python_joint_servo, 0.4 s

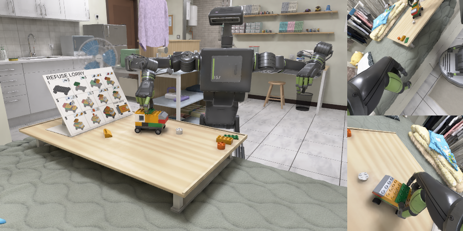R joints 52 87 -50 124 67 -65 44, 419 -362 211, -3 3 -100, 100 -5 -4, 36, tips 16 12 113, 15 81 111, 6 45 63, -10 43 56, -22 42 51. L joints 115 117 -87 133 117 -84 -27, 235 358 287, -1 0 -100, -65 76 1, 8, tips 15 -31 125, 15 -63 125, 6 -44 75, -10 -40 66, -22 -39 59. Torso joints 304. Base. Camera 1512 -102 529, -95 -13 -29, -13 99 0
right.servo_j([0.904, 1.511, -0.870, 2.160, 1.171, -1.142, 0.767])
right.gripper.move(0.036)
right.move_thumb(0.016, 0.012, 0.113)
right.move_index(0.015, 0.081, 0.111)
right.move_middle(0.006, 0.045, 0.063)
right.move_ring(-0.010, 0.043, 0.056)
right.move_little(-0.022, 0.042, 0.051)
left.servo_j([2.004, 2.037, -1.526, 2.329, 2.050, -1.461, -0.480])
left.gripper.move(0.008)
left.move_thumb(0.015, -0.031, 0.125)
left.move_index(0.015, -0.063, 0.125)
left.move_middle(0.006, -0.044, 0.075)
left.move_ring(-0.010, -0.040, 0.066)
left.move_little(-0.022, -0.039, 0.059)
torso.move(0.304)
base.move(0.000, 0.000, 0.000)

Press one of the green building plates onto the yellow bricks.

right.servo_j([0.887, 1.515, -0.883, 2.162, 1.155, -1.121, 0.776])
right.gripper.move(0.021)
right.move_thumb(0.017, 0.033, 0.108)
right.move_index(0.018, 0.062, 0.105)
right.move_ring(-0.011, 0.043, 0.056)
left.servo_j([2.004, 2.034, -1.526, 2.329, 2.050, -1.460, -0.477])
left.move_thumb(0.015, -0.030, 0.125)
left.move_index(0.016, -0.063, 0.125)
left.move_little(-0.021, -0.039, 0.058)
